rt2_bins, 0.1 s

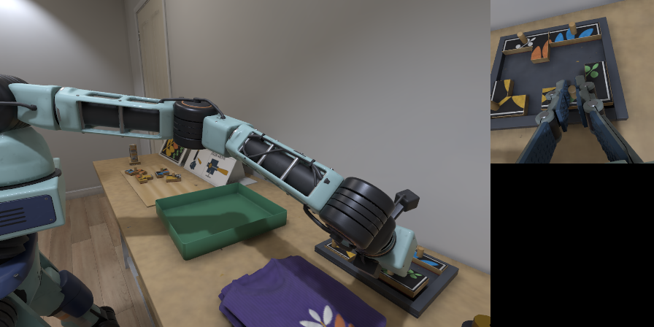R 619 -476 62, 75 7 -66, 10 -100 1, 11. Base. Camera 137 -635 385, 57 78 -27, 81 -59 0

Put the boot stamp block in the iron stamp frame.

0 128 128 126 128 128 128 255 128 128 128
